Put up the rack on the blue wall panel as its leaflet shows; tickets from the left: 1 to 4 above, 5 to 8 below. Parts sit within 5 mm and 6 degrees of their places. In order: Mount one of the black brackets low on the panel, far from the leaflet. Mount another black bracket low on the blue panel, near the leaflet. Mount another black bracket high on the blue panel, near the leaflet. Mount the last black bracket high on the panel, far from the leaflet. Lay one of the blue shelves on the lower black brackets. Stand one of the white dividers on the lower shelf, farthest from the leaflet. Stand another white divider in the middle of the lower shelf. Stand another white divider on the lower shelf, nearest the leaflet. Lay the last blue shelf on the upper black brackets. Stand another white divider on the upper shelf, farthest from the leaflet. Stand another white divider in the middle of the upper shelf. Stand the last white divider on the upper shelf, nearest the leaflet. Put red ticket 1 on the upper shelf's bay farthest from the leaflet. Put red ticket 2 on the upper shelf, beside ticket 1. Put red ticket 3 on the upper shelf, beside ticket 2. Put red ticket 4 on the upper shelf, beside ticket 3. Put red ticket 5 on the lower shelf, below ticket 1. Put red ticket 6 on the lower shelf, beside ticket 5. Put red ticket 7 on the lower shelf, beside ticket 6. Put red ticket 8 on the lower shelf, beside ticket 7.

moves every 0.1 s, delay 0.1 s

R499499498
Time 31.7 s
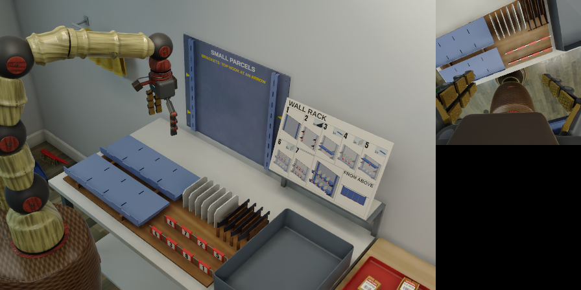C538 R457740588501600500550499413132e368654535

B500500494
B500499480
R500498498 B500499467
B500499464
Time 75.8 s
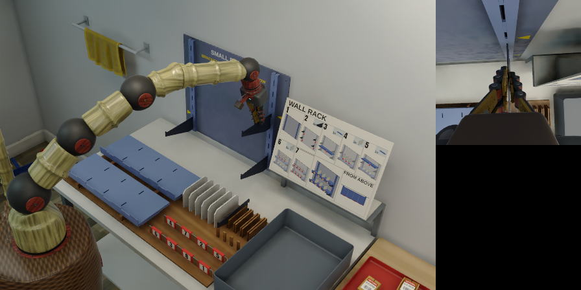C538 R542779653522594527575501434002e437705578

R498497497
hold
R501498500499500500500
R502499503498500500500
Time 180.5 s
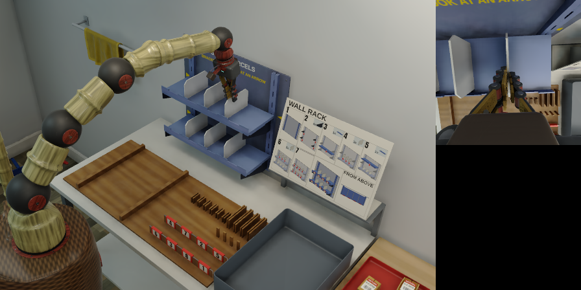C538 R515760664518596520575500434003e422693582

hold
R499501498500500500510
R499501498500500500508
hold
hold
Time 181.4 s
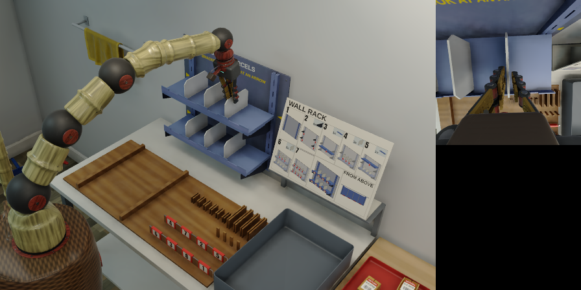C538 R515760664518596520575500434014e422693582

hold
hold
hold
hold
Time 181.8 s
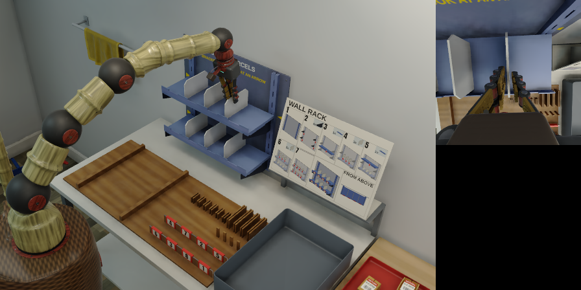C538 R515760664518596520575500434014e422693582

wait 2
R499497498
hold
R499497498
hold
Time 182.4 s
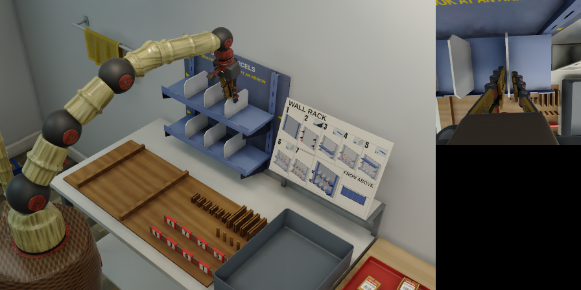C538 R515760664518596520575500434014e422693582

hold
R496487495
R493477491
R486470483
R478474475501500500500
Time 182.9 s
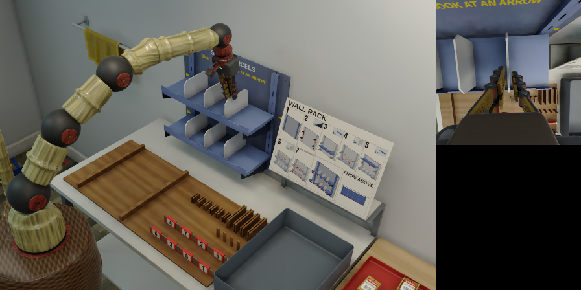C538 R514754662518596520575500434014e420691581

R470484466
R466496460501500499500
R464503458
R464504458500500500500
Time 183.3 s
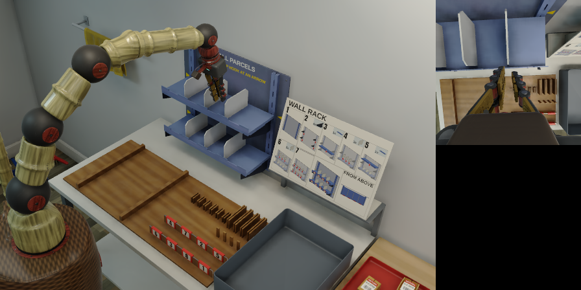C538 R501750648520596522575500434014e408676569

R466504458500500500500
R468505456501500500540
R473505453502500499540
R479507450502500499540
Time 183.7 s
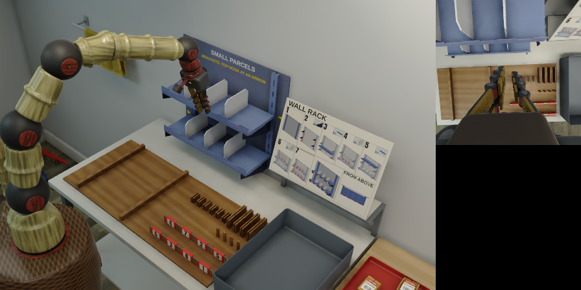C538 R487753630521595524575500434014e392666554

R484509449502500498540
R487510448502500498540
R488510448503500497540
R489510447503500497539
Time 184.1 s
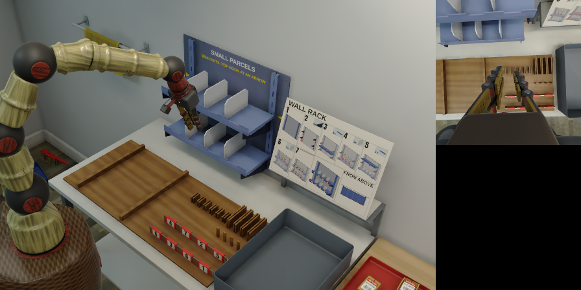C538 R481757609524593528575500434026e380661541

R488510447503500497500
R489510448503500497500
R489511448503500497500
R489510447503501497500
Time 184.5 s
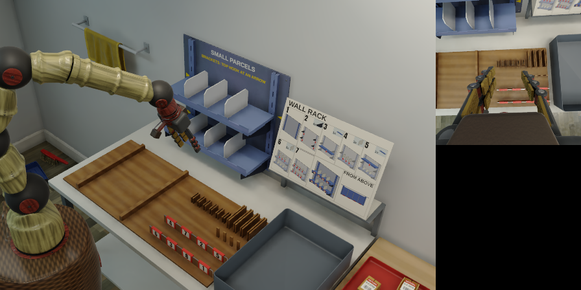C538 R476762588529590533575500434060e368660531

R488510447503501497500
R488510448502500497500
R489510450502500497500
R490510453502500498500
